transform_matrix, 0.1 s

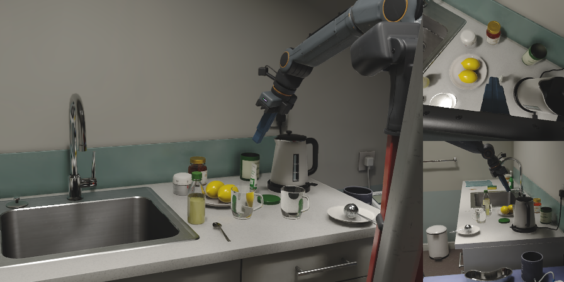R 654 427 200, 30 37 -88, 78 -62 0, 0. Camera -905 429 513, 97 9 -20, 10 -100 2
matrix: 0.542 0.785 0.300 0.654 0.690 -0.620 0.374 0.427 0.480 0.004 -0.878 0.200; gripper: 0.000

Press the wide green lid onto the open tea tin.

matrix: 0.530 0.796 0.294 0.652 0.699 -0.606 0.379 0.421 0.479 0.004 -0.878 0.186; gripper: 0.040
